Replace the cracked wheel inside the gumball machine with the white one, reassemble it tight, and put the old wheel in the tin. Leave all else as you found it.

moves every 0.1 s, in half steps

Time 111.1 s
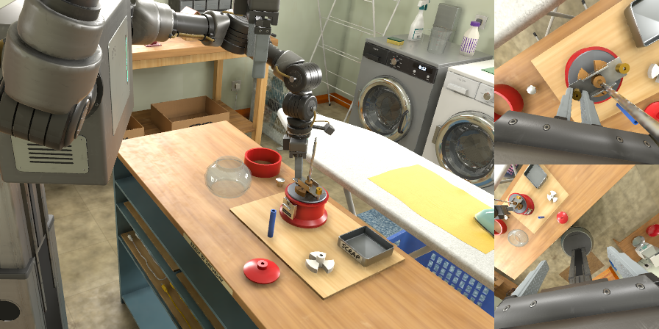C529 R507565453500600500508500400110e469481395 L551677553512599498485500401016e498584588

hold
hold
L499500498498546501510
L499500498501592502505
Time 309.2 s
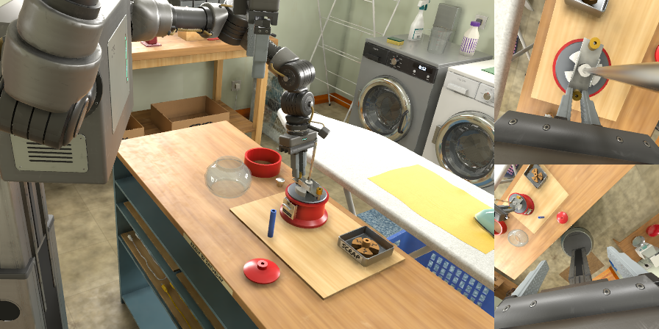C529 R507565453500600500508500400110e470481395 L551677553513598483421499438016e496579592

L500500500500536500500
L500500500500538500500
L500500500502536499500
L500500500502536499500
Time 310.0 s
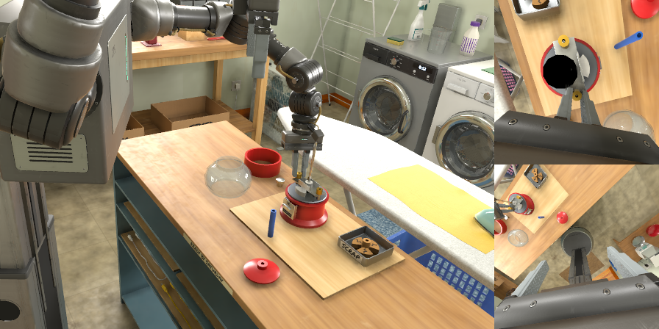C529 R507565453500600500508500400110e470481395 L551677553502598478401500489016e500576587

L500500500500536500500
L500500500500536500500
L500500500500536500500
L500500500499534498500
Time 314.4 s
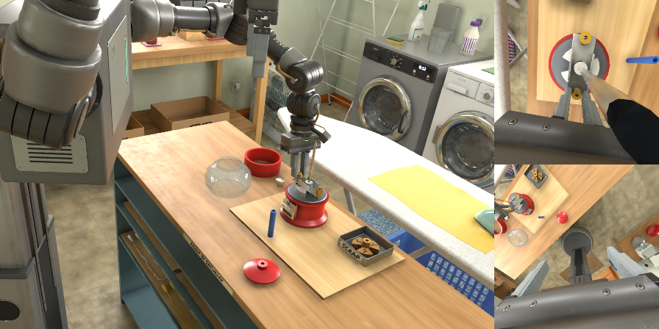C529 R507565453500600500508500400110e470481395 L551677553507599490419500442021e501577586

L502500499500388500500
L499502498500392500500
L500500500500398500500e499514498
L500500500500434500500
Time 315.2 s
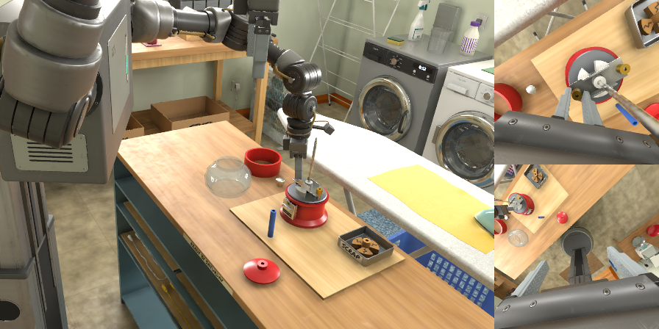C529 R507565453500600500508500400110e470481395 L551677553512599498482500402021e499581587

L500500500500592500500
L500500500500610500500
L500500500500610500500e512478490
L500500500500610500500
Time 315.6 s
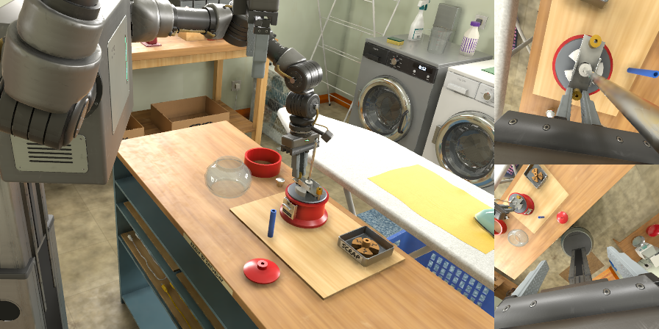C529 R507565453500600500508500400110e470481395 L551677553506599490416500445017e500578587

L500500500500610500500
L500500500500610500500e520472468
L500498500502596499510
L500498500502520499505
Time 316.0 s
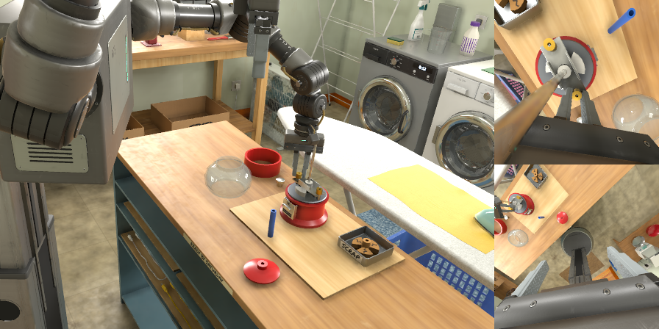C529 R507565453500600500508500400110e470481395 L551677553498599488401500512019e504573581

L500498500500436500500
L498500501500396500500
L498500501500390500500
L498500501500390500500e487518519
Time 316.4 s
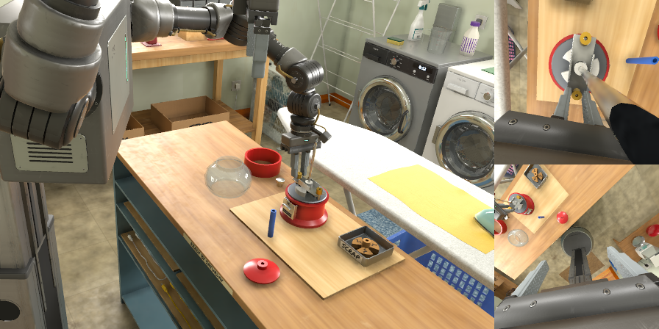C529 R507565453500600500508500400110e470481395 L551677553507599490418499442022e500577586

L500500500500390500500
L503500497500388500500
L500500497500404500491
L500500500500480500500
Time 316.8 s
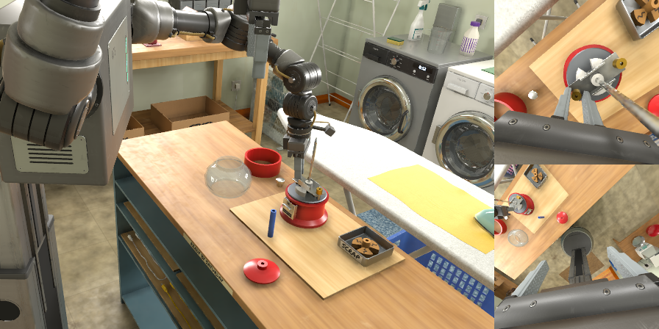C529 R507565452500600500508500400110e470481395 L551677552512599497475500403022e499581588

L498500501500562500500e506484498
L500500503500602500500
L500498500500610500500
L500498500502612499500
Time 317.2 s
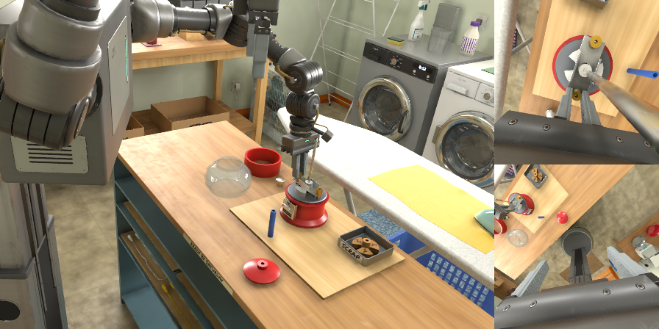C529 R507565453500600500508500400110e470481395 L551677553506599489417499445017e500578587

L500498500502612499500e521474475
L500498500500610500500
L500498500500594500510
L500498500502520499504
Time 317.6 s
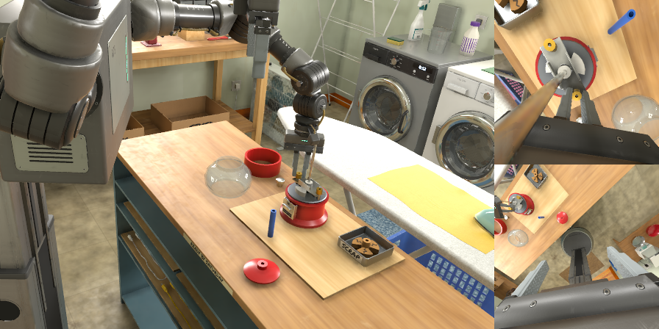C529 R507565453500600500508500400110e470481395 L551677553498599488401499511017e504574581

L501498502502438499500
L498500501500398500500e481516528
L497502503500390500500
L500500500500390500500
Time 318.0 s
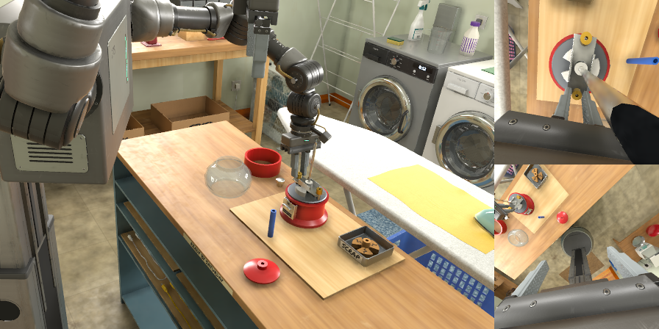C529 R507565453500600500508500400110e470481395 L551677553507599490419500442021e501577586

L500500500500390500500
L500500497500390500500e494518505
L499500498500404500491
L500500500500480500500
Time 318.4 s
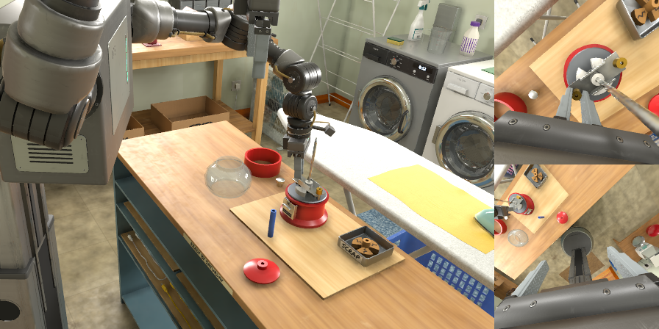C529 R507565452500600500508500400110e470481395 L551677553512599497474500403016e499581587

L500500500500562500500
L500500500500602500500e503476497
L500500500500612500500
L500500500500612500500
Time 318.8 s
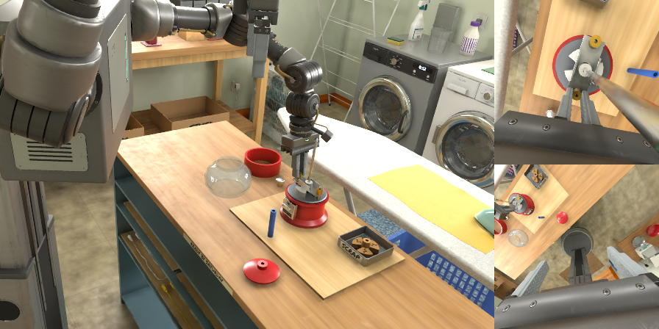C529 R507565453500600500508500400110e470481395 L551677553507599489416500445016e500578587

L500500500500610500500
L500500500500610500500
L500500500502604499500e526476466
L500500500502564499500
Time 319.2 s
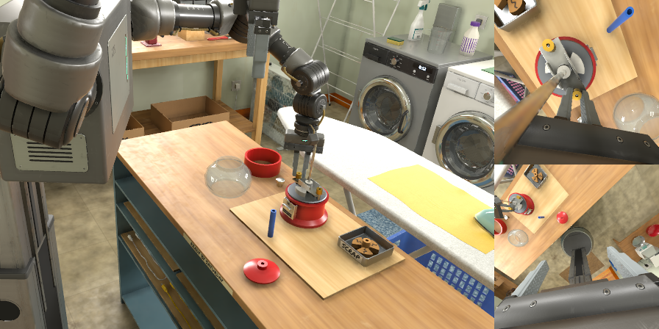C529 R507565453500600500508500400110e470481395 L551677553498599488402500518016e504574581

L500500500500522500500
L500500500500504500500
hold
L500500500500492500510
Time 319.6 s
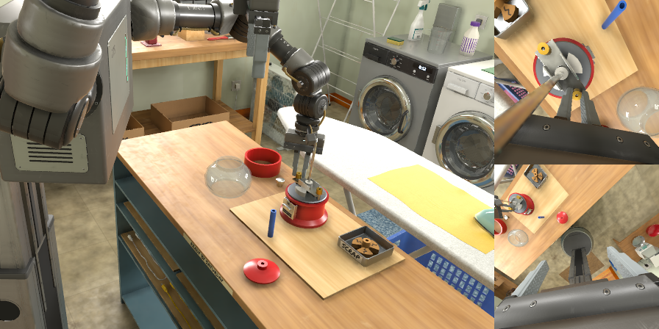C529 R507565453500600500508500400110e470481395 L551677553497599488402500521016e505573580

L500500500500454500505
L500500500500414500500
L500500500500394500500e478520530
L498500501500390500500
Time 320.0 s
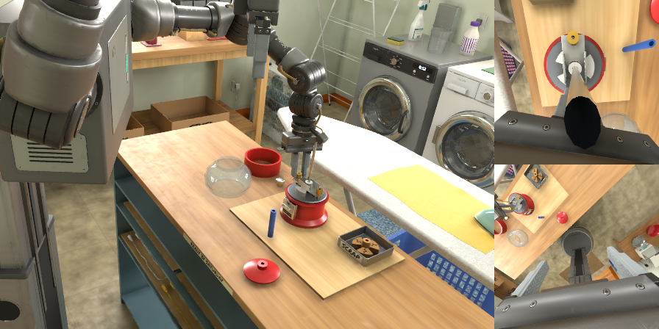C529 R507565453500600500508500400110e470481395 L551677553505599489408500460021e502576585

L500498500500388500500
L500500500500390500500e487520513
L500500497500390500500
L502500499500404500491
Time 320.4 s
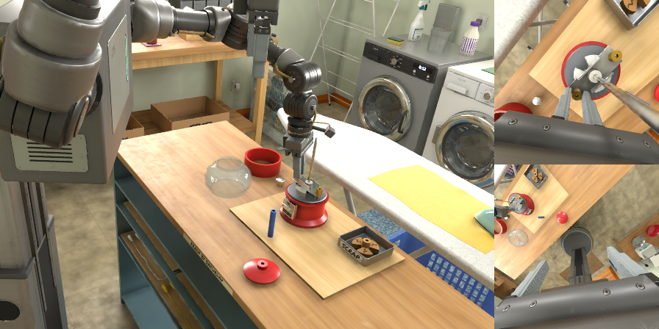C529 R507565453500600500508500400110e470481395 L551677553512599496466500406021e499581588

L500500500500480500500
L500500500500562500500e504484499
L500500500500602500500
L498500501500612500500
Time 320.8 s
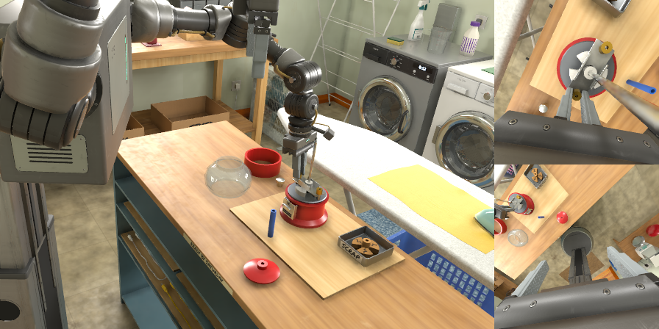C529 R507565453500600500508500400110e470481395 L551677553509599491430500429016e499579587

L500500500500612500500
L500500500500610500500e521476475
L500500500502610499500
L500498500502596499510
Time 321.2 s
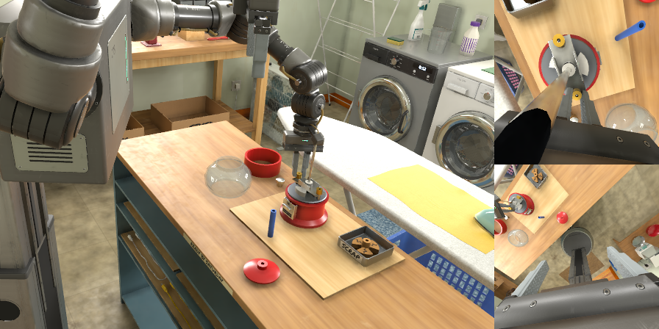C529 R507565453500600500508500400110e470481395 L551677553499599488400500502016e503575583

L500498500502520499505
L500498500500438500500
L500500500500396500500e479518528
L498500501500388500500
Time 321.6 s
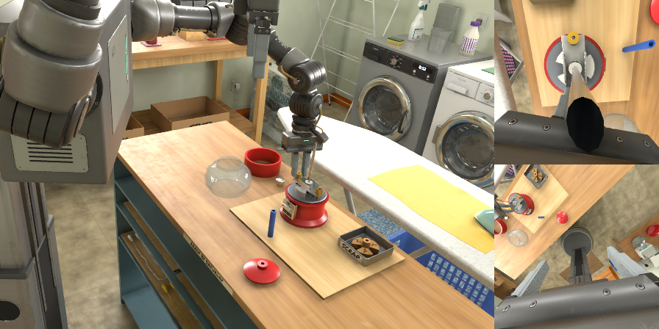C529 R507565453500600500508500400110e470481395 L551677553504599489408500460021e501576585

L500500500500390500500
L500500500500390500500e492520512
L502500499500390500500
L502498499500404500491
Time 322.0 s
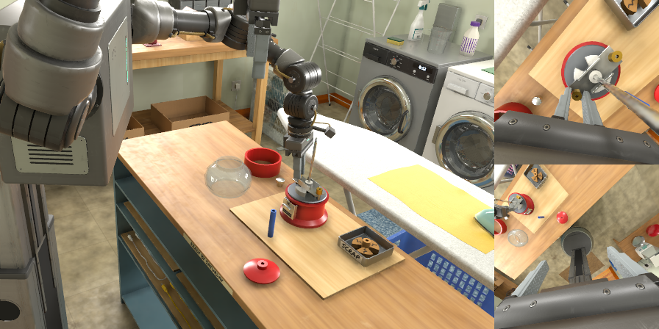C529 R507565452500600500508500400110e469482395 L551677553511599496466500406021e499581588

L497500500500482500500
L497502500500564500500e500486500
L500500500500604500500
L500500500500610500500
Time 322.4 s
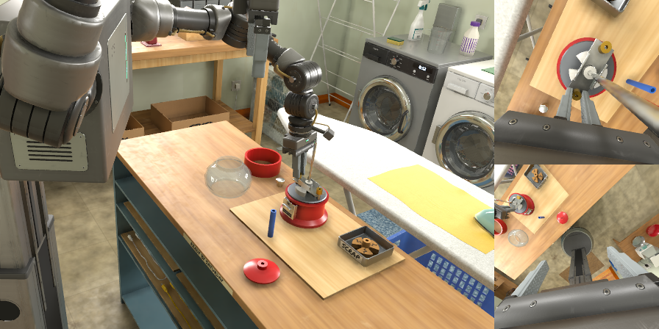C529 R507565453500600500508500400110e470480395 L551677553509599491429500429017e499579587

L500500500500610500500
L500500500502610499500e518472478
L500500500502612499500
L500500500502596499510
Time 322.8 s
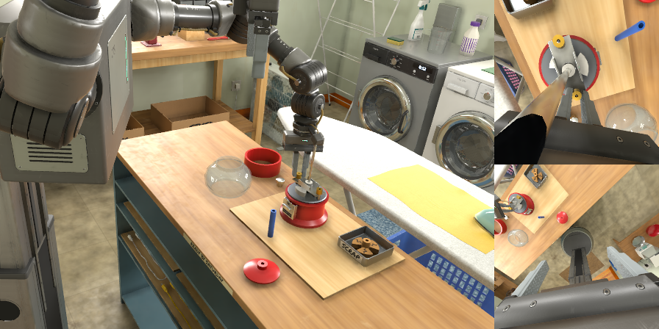C529 R507565453500600500508500400110e470481395 L551677553500599487400500502017e503575583

L501500502500520500505
L501500502500438500500
L498500501500396500500e478518530
L498500501502390499500
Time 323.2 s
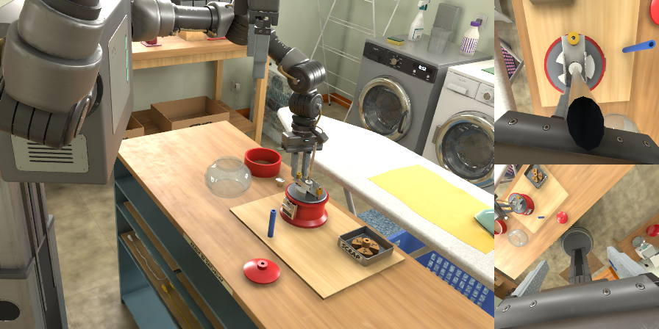C529 R507565453500600500508500400110e470481395 L551677553505599489409500460022e501576585

L500498500500390500500
L500500500500390500500
L500500497500390500500e495516504
L500500500500404500491
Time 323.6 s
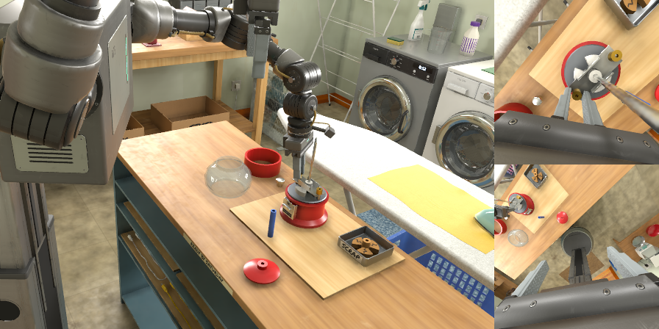C529 R507565453500600500508500400110e470481395 L551677553512599496465500406022e499581588

L500500500500480500500
L500500500500562500500
L500500500500602500500
L500500500500610500500e508474491
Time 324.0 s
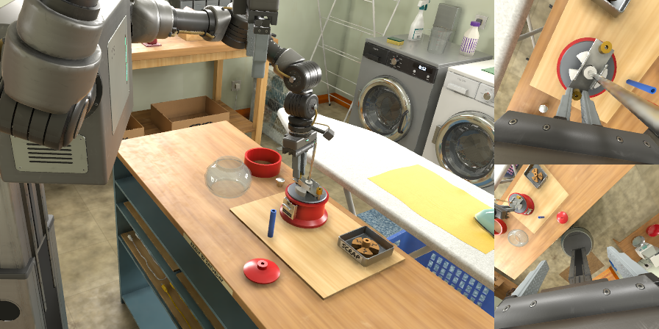C529 R507565453500600500508500400110e470481395 L551677553509599491430500429017e499580588

L500500500500612500500
L500500500501612502500
L500500500502608499500
L500500500502594499510
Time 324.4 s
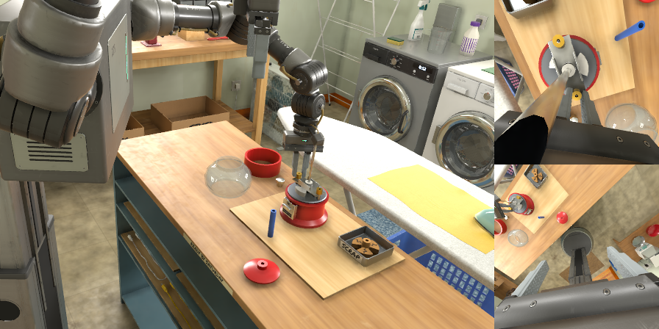C529 R507565453500600500508500400110e470481395 L551677553499599487400500502017e503575583

L500500500500520500504
L500500500500438500500e485510520
L500500503502396499500
L500498500502390499500
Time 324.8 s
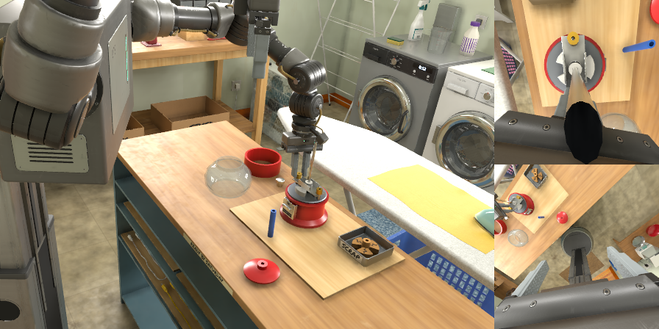C529 R507565453500600500508500400110e470481395 L551677553505599489408500460021e501577585

L498500501500388500500e482518519
L500500500500390500500
L502500499500390500500
L502500499500404500491
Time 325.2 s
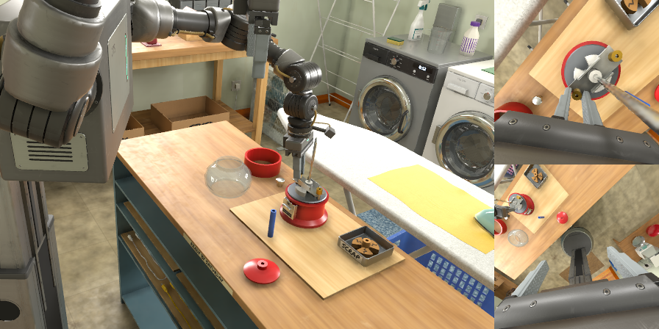C529 R507565453500600500508500400110e470481395 L551677553511599496466500406021e499581587

L500500500500482500500e500502500
L499500498500562500500
L500498500500602500500e506476498
L498498501500612500500
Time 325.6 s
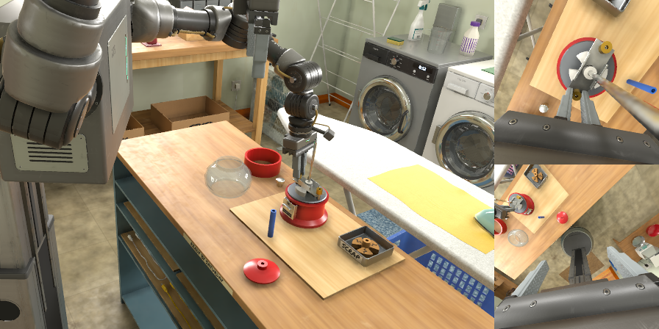C529 R507565453500600500508500400110e470481395 L551677553509599492430500429016e499580587

L500498500500610500500
L500498500500612500500e518476478
L500498500500610500500
L501498502500602500500
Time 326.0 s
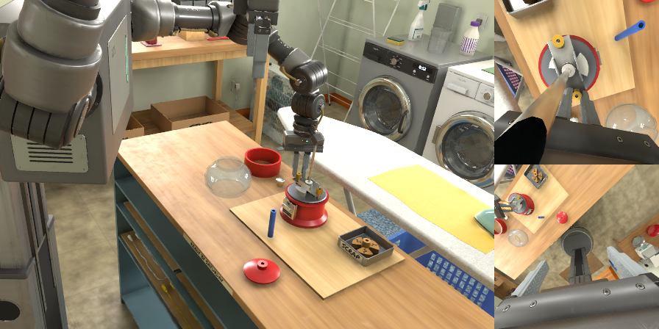C529 R507565453500600500508500400110e470481395 L551677553499599487400499503016e503575583

L501498502500564500500
L501498502502524499500
hold
hold
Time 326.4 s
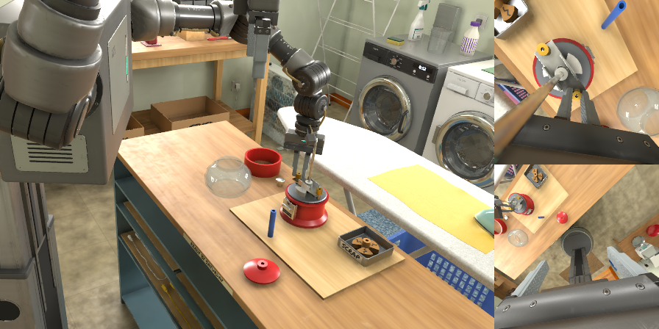C529 R507565453500600500508500400110e470481395 L551677553497599488403500522016e505574580

L501498502500454500510e491506515
L501498502500408500505
L501498502502388499500
L500498500502388499500e480518526
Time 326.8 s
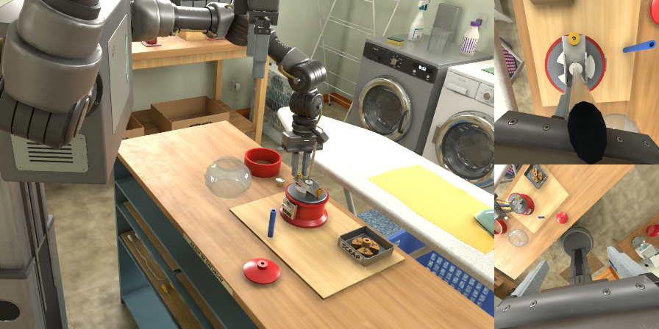C529 R507565453500600500508500400110e470481395 L551677553505599489408500460021e501577585

L497502500500390500500
L500500500500388500500
L499500498500390500500e495516504
L500500500499404498491
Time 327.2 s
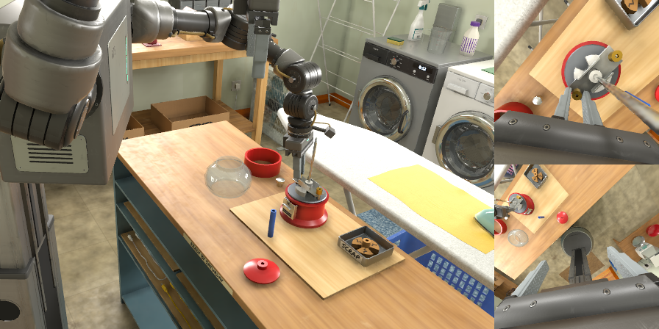C529 R507565453500600500508500400110e470481395 L551677553511599496465500406017e499581587

L500500500500480500500
L500500500498562501500
L500500500498604501500
L500500500500612500500e507476492
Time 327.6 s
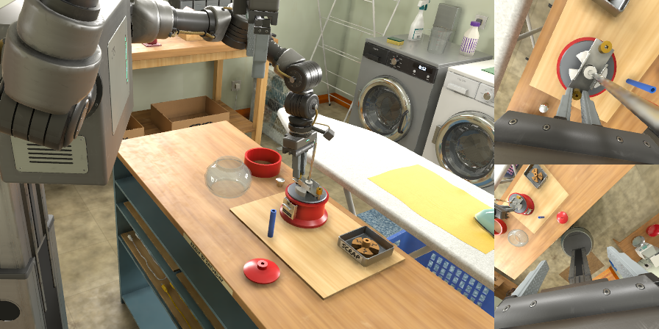C529 R507565453500600500508500400110e470481395 L551677553508599491430499429017e499580588

L500500500500610500500
L500500500502610499500
L500500500502610499500
L500500500500598500510e520476468
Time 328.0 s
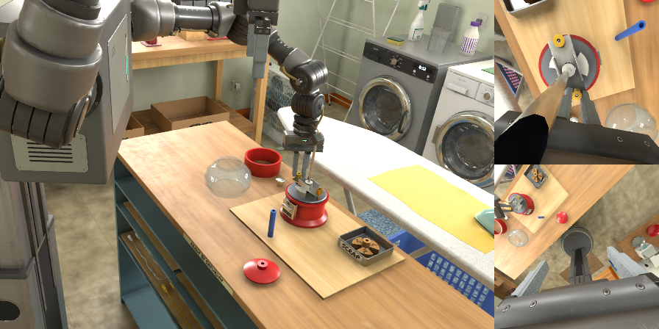C529 R507565453500600500508500400110e470481395 L551677553499599488400499502017e503576583

L500500500500520500505
L500500500502436499500
L500500500502396499500
L498500501500390500500e477520526
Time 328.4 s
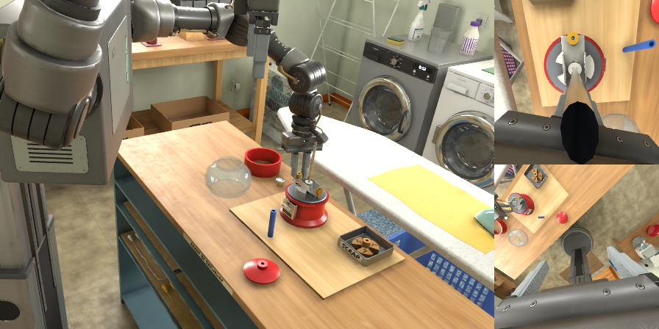C529 R507565453500600500508500400110e470481395 L551677553505599489408500460022e501577585

L500500500500388500500
L502500499500390500500
L500500500500390500500e492522506
L500498500500404500490
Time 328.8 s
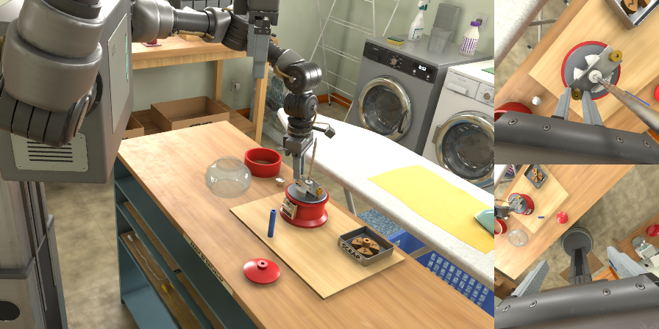C529 R507565453500600500508500400110e470481395 L551677553511599496466500406022e499582588

L500500500500482500500
L499500498500562500500e503486500
L500500500500602500500
L500500500500610500500
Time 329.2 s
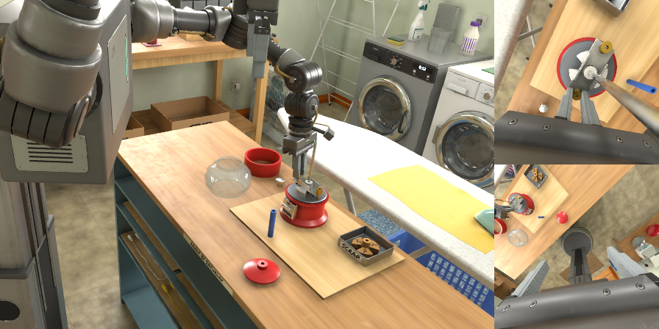C529 R507565453500600500508500400110e470481395 L551677553508599491430500429016e499580587

L500500500500612500500e511476486
L500500500500612500500
L500500500500610500500
L500498500500596500510
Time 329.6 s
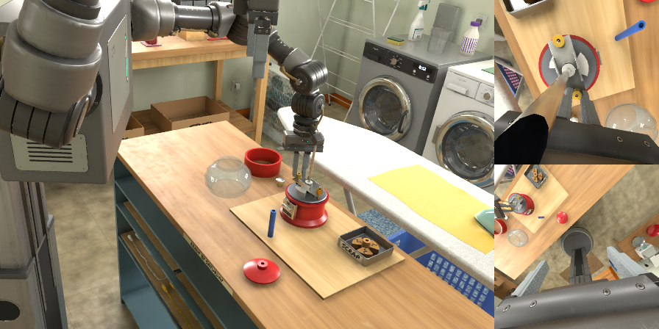C529 R507565453500600500508500400110e470481395 L551677553499599487400500502016e503576583

L500498500500520500505e505492493
L500498500502438499500
L500500500502396499500
L498500501500388500500e477520526
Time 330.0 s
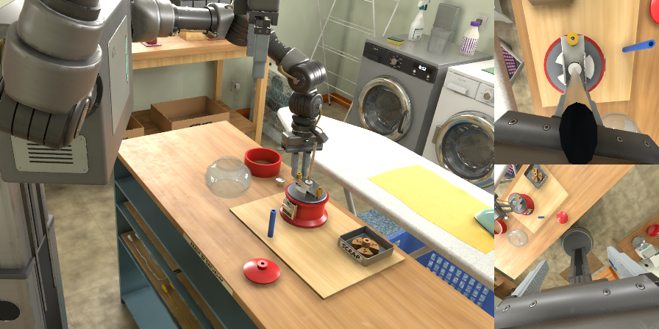C529 R507565453500600500508500400110e470481395 L551677553505599489408500460021e501577585

L498500501500388500500
L503500500500390500500
L502502499500390500500e495518504
L500500500500404500491
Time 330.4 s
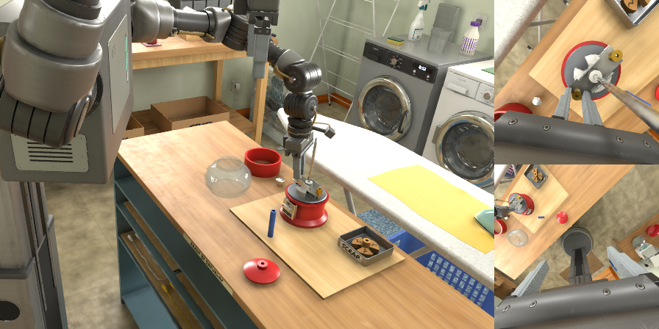C529 R507565453500600500508500400110e470481395 L551677553511599496466500406021e499581588

L500498500500480500500
L497498500500562500500
L500498500500602500500
L500498500500612500500e511478491
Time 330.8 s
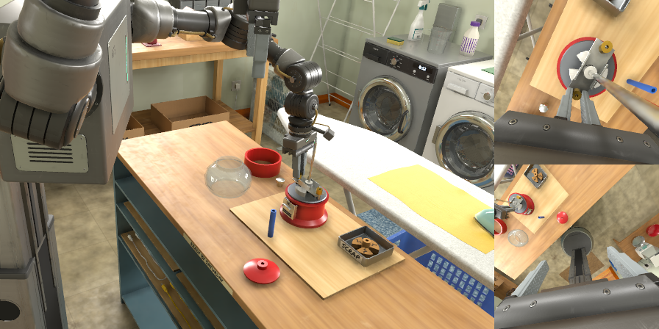C529 R507565453500600500508500400110e470481395 L551677553508599491429500429016e499580588

L500498500500612500500
L500498500500610500500
L500498500500610500500e524476470
L500498500500596500510
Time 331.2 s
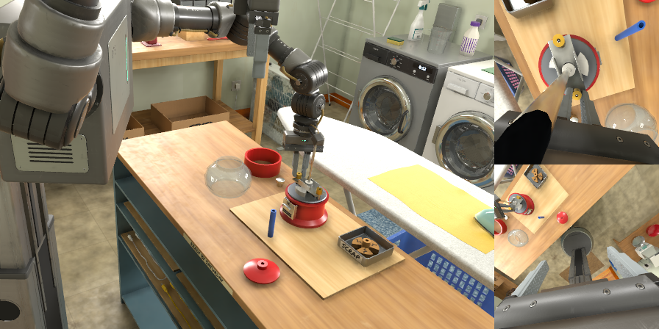C529 R507565453500600500508500400110e470481395 L551677553499599487400499502016e503576583

L500498500502520499505
L500498500502436499500
L498500501500396500500e480518529
L498500501500390500500
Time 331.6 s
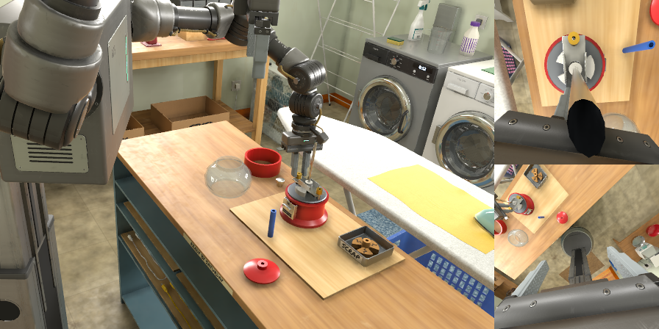C529 R507565453500600500508500400110e470481395 L551677553505599489408500460021e501577585

L500500500500392500500
L500500500500390500500
L500500497500388500500e495516504
L500500500500404500491
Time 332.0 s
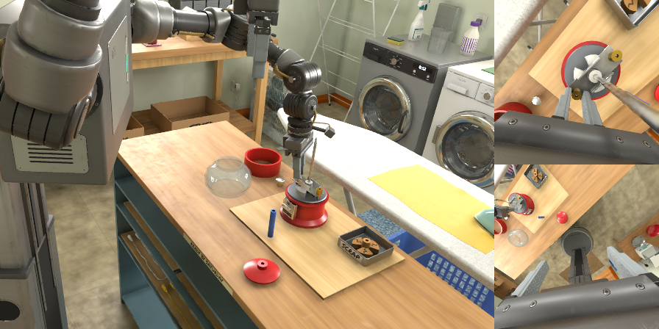C529 R507565453500600500508500400110e470481395 L551677553512599496466500406021e499581588

L500500500500482500500
L498500501500562500500
L501498502500602500500
L500498500500610500500e512476490
